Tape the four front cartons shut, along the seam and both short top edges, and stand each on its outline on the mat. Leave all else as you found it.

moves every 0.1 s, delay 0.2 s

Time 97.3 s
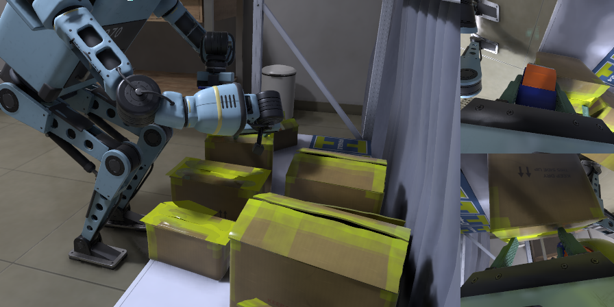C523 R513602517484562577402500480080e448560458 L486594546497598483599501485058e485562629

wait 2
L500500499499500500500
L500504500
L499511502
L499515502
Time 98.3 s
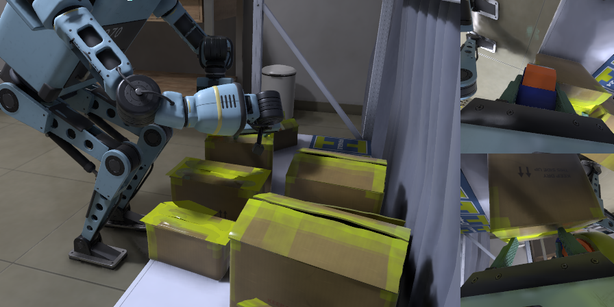C523 R513602517484562577402500480080e448560458 L486599547497598482599500486058e483564631

L497508477
L497507476
L497507476
L497507476
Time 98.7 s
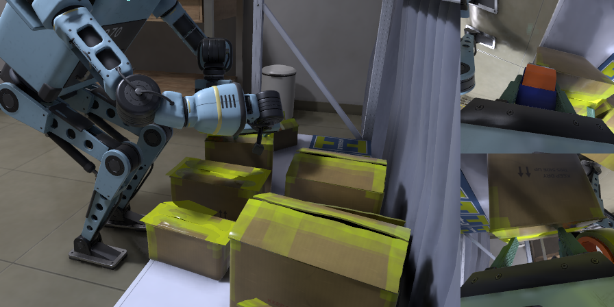C523 R513602517484562577402500480080e448560458 L485599539498598482599500486058e483565623

L497507476
L497507476
L497507476
L497507476
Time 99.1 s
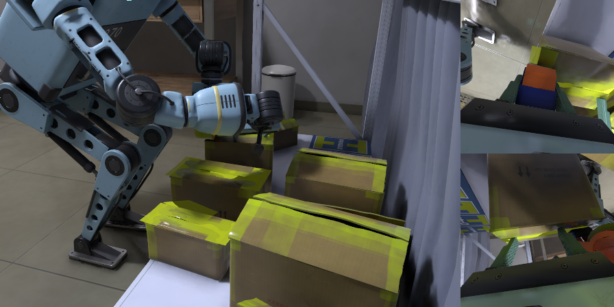C523 R513602517484562577402500480080e448560458 L484599529498598482599500486058e484566613

L497507476
L497508480495500501500
R499508498 L498508488486500502500
L499508494482500503500
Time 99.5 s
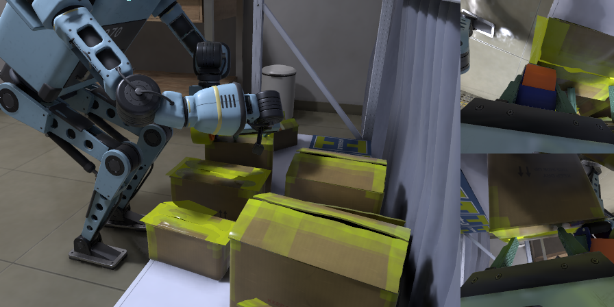C523 R513602517484562577402500480080e448560458 L482599518498598482599500486058e483566602

L500507496482500503500
L500505495485500502500
L499502494487500502500
L501495503495500501500
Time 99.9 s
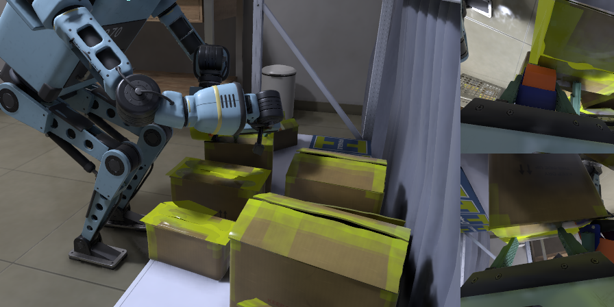C523 R513602517485562577402501480080e448560458 L482599515495592460599500486058e480569611

L503485519507500499500
L505479535514500498500
L507485548514500499500
L508492554512500499500
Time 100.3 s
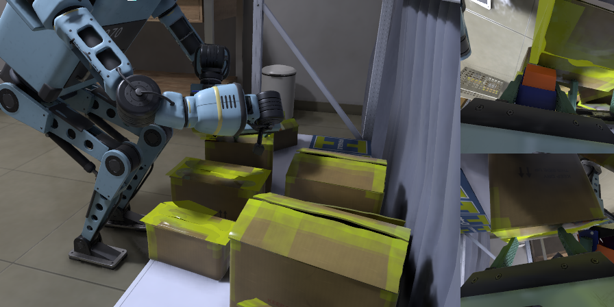C523 R513602517484562577402500480080e448560458 L482596518494590457599500486058e480569615

L508494555512500499500
R494500495498502500500 L517496544510500499500
R486488487499506500500 L535498526507500499500
R478480485500512500500 L546498510504500500500
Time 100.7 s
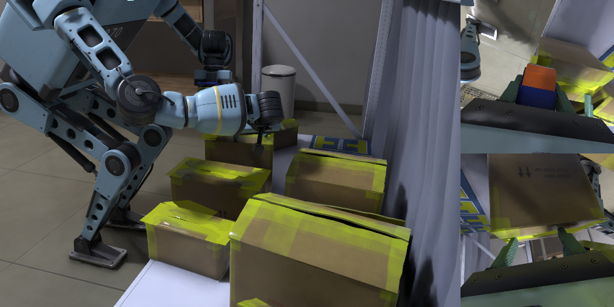C523 R513602517484562577402500480080e448560458 L485591540497597475599500486058e484564626

R470484489500518500500 L547498501
R467492495500522500500 L547499497500499499500
R473496497500525500500 L550499494
R482498498500528500500 L552499490e518484483
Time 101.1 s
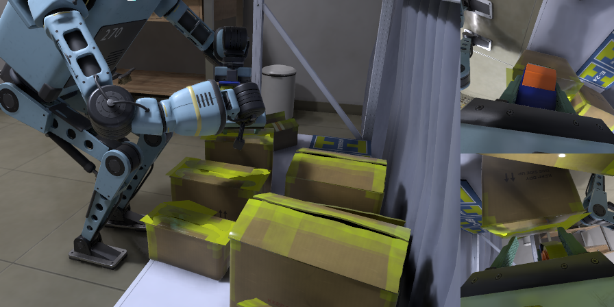C523 R504596512498563578400500497080e432564446 L503591547497598483599501486058e490558629

R494500500501529500500 L549501485
R501503503501526500500 L542502484
R504507512501515500500 L524503491
R504510520500505500500 L507503499
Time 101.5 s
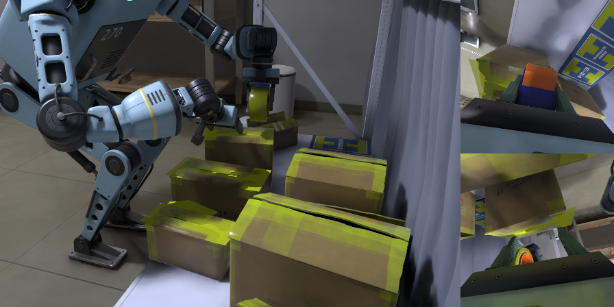C523 R496595511530563572408500538080e410568441 L525591542497599483599501486058e497552621

R502512520 L500504502
R501513516 L500504503
R501514508 L500504503
R500514502 L500504503
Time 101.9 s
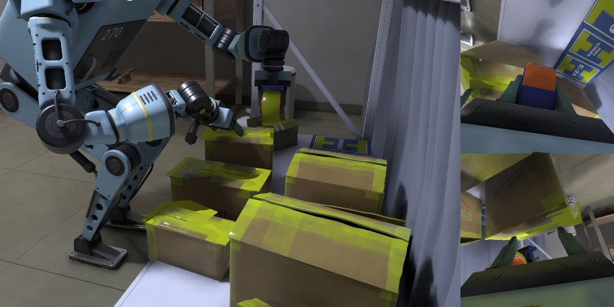C523 R498599518540563567414500551080e408572447 L531593540498598483599500486058e498551618

R499508500
L500501501
R498508499
hold
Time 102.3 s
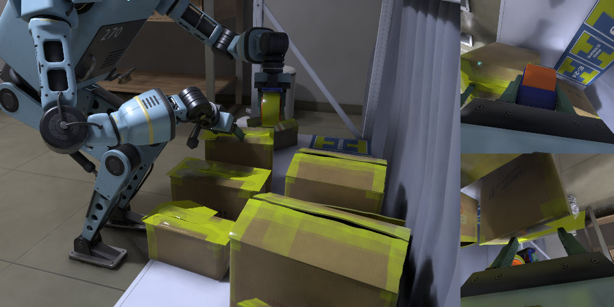C523 R498602520541562567414501551080e408573449 L531594541498598483599500487058e498551619

hold
hold
L500499499
hold
L501499499
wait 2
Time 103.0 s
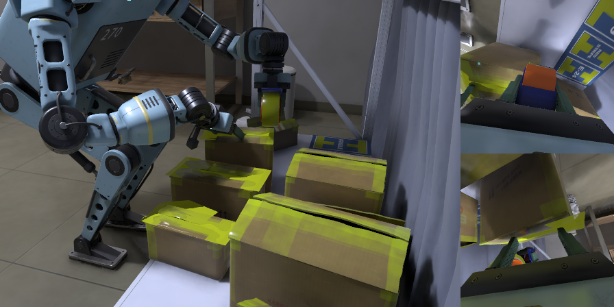C523 R498602520541561567414501551080e407573449 L531594541498598483599500486058e498552619

L500501499
L500508497
L501515496500499500500
R498508499499500502500 L501515497
L500512497
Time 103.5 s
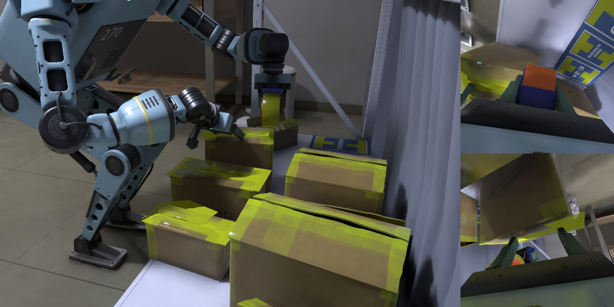C523 R498602520541561567414502551080e407573449 L531596541498598483599500487058e498552618

L499508490
L498508481
L497508477
L497507476
